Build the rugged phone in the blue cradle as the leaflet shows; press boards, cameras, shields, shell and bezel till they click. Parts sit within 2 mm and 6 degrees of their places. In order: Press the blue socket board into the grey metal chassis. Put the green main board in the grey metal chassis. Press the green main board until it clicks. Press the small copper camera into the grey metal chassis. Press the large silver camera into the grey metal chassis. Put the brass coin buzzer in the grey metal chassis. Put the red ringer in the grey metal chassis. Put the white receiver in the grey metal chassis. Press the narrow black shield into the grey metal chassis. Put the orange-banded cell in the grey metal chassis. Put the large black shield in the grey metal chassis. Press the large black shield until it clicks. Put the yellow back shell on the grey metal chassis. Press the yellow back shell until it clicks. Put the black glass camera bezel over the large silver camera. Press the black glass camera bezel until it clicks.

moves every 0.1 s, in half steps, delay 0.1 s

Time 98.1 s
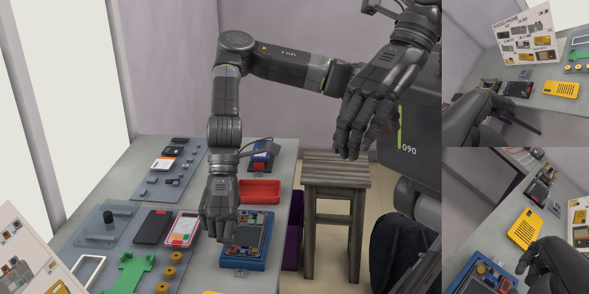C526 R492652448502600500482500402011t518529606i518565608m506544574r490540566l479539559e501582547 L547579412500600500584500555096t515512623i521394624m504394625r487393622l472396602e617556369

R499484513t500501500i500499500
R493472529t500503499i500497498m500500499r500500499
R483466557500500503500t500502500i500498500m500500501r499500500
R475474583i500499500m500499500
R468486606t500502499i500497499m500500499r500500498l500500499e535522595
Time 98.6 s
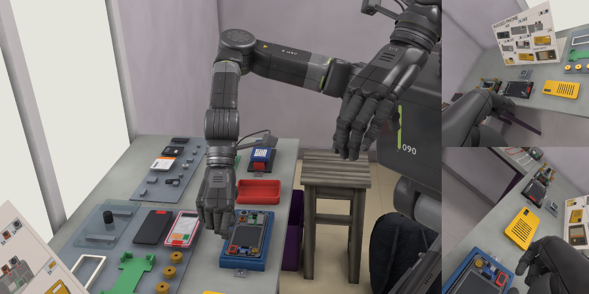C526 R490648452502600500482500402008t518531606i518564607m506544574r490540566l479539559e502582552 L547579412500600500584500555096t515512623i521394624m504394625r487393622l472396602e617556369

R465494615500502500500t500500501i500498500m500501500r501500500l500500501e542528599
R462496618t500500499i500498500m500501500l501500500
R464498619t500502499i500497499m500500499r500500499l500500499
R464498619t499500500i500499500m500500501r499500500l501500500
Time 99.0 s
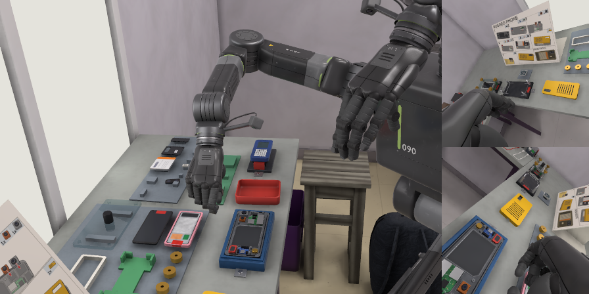C526 R483646473501600499481499402006t518532606i518562608m506544574r491540566l479539559e510587570 L547579412500600500584500555096t515512623i521394624m504394625r487393622l472396602e617556369

R464498619501502501500t500500501l500500501
R464496616i500501501r500500501l500500501
R464496616
R464498616
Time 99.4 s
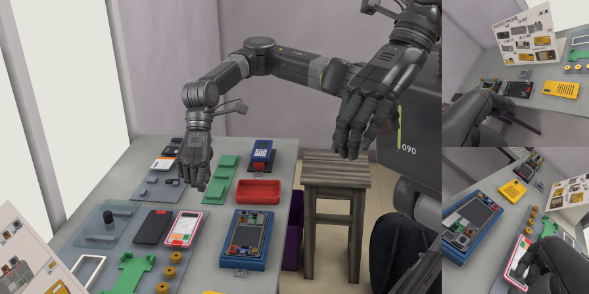C526 R476646495500600499480499402005t518532606i518561608m506544574r490540566l479539560e520596585 L547579412500600500584500555096t515512623i521394624m504394625r487393622l472396602e617556369

R462498618
R462498618501502501500
R462498618
R464500616
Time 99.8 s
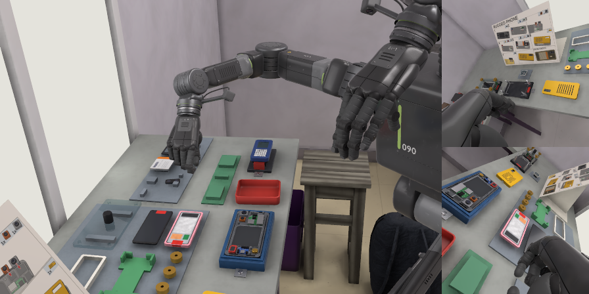C526 R469646518500600499480499402005t518532606i518562608m506544574r490540566l479539560e529601593 L547579412500600500584500555096t515512623i521394624m504394625r487393622l472396602e617556369

R465504615
R469516602501502501500
R474528585
R482536555
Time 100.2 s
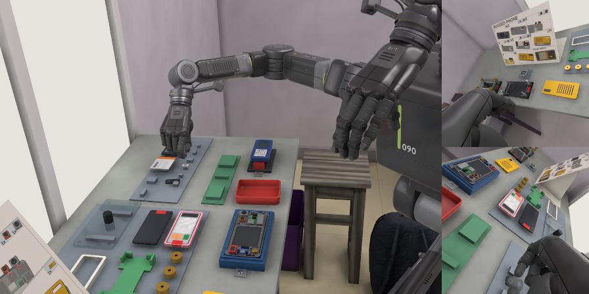C526 R462648539500600499479499402005t518532606i518562608m506544574r490540566l479539560e533604596 L547579412500600500584500555096t515512623i521394624m504394625r487393622l472396602e617556369

R491532527e501506499
R499520507e501506499
Re501504499
R501498499
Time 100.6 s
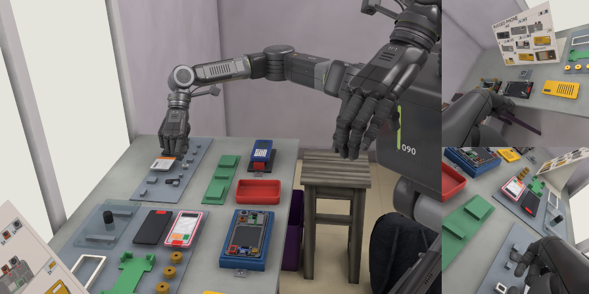C526 R460654546500600500478500402005t518532606i518562608m506544574r490540566l479539560e534605597 L547579412500600500584500555096t515512623i521394624m504394625r487393622l472396602e617557369

hold
hold
R503512500501502499500
R506526500501504499500
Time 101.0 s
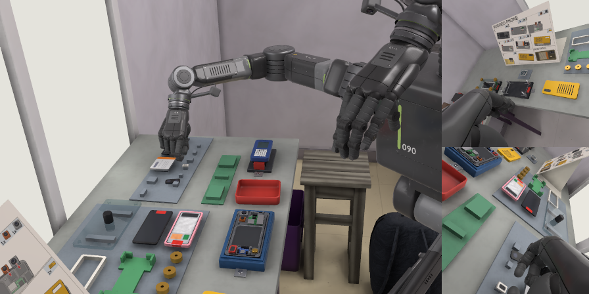C526 R459654546499600500478500402005t518532606i518562608m506544574r490540566l479539560e534605597 L547579412500600500584500555096t515512623i521394624m504394625r487393622l472396602e617556369

R506534500
R504528498
R501518499
R501510499
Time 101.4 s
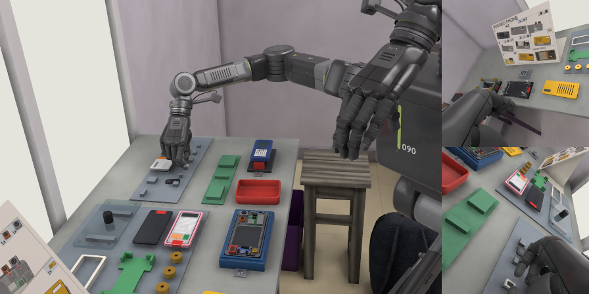C526 R460659547500600500477500403005t518532606i518562608m506544574r490540566l479539560e534605597 L547579412500600500584500555096t515512623i521394624m504394625r487393622l472396602e617556369

R501502499
hold
hold
Rt500505500i500495500
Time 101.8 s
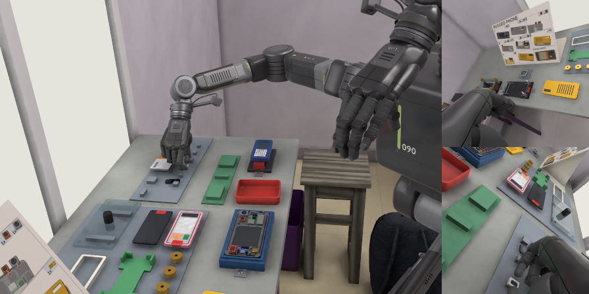C526 R460661547500600500476500403005t518532606i518562608m506544574r490540566l479539560e534605597 L547579412500600500584500555096t515512623i521394624m504394625r487393622l472396602e617556369

hold
Ri501495500
Ri501495500
Rt500497499i500499499
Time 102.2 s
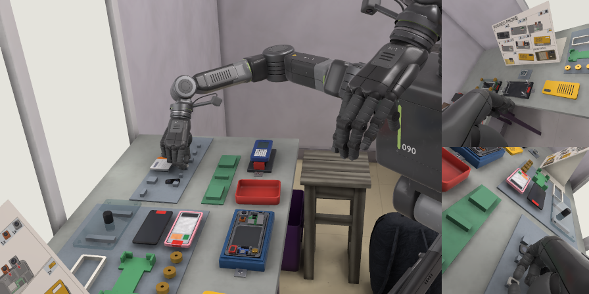C526 R460661547500600500476500403000t518536607i519557608m506544574r490540566l479539560e534605597 L547579412500600500584500555096t515512623i521394624m504394625r487393622l472396602e617556369

Rt500500498i500497498m500500499r500500499l500500499
Rt501503497i501496497m500500497r500500497l501500497
Rt500506497i501494497
R501494499m500500497r500500497
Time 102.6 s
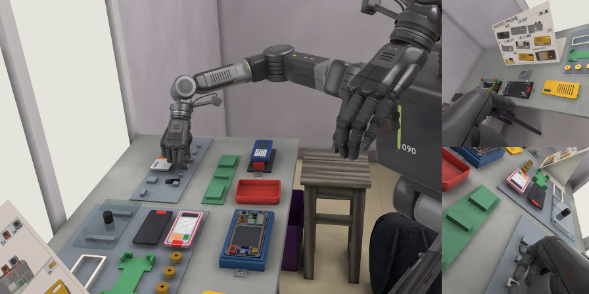C526 R460661547500600500476500403000t518535606i519556607m506544573r490540564l479539558e534605597 L547579412500600500584500555096t515512623i521394624m504394625r487393622l472396602e617556369

R501486499i501494497m500500497r500500497l501501497
R501474499m500500497
R501460499m500500497r500500497
R503462500m500500497r500500497l500500498
